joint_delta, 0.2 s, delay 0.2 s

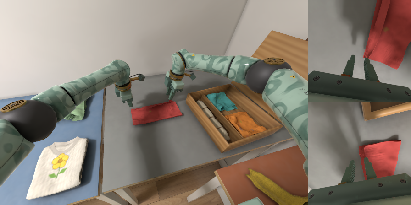R joints 96 31 -99 64 -107 84 92, 631 -225 52, 5 14 -99, -100 -7 -7, 25. L joints 89 -2 -85 46 102 -91 -14, 634 -10 51, 14 -9 -99, -99 -1 -14, 25. Torso joints 267. Base. Head -14 46. Camera 174 -20 503, 68 -17 -72, -25 -97 0

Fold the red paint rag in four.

R535514482520507531344503 L539568502613545455560504 B500500500 E501500
